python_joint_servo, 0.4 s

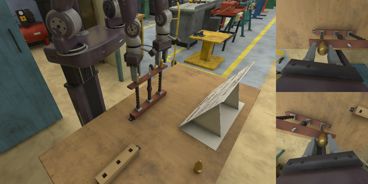R joints -22 19 27 125 0 8 -165, 310 -89 252, 1 0 -100, 13 -99 0, 38. L joints -15 28 20 115 2 18 165, 377 100 252, -1 -1 -100, -48 -88 1, 39. Torso joints 880. Base. Camera 588 -657 629, -35 72 -60, 92 40 -5
right.servo_j([-0.383, 0.331, 0.475, 2.183, -0.005, 0.144, -2.880])
right.gripper.move(0.038)
left.servo_j([-0.269, 0.488, 0.348, 2.003, 0.031, 0.307, 2.886])
left.gripper.move(0.039)
torso.move(0.880)
base.move(0.000, 0.000, 0.000)

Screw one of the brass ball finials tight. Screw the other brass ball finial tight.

right.servo_j([-0.383, 0.333, 0.472, 2.180, -0.003, 0.149, -2.896])
right.gripper.move(0.000)
left.servo_j([-0.273, 0.489, 0.349, 2.002, 0.017, 0.304, 2.918])
left.gripper.move(0.000)
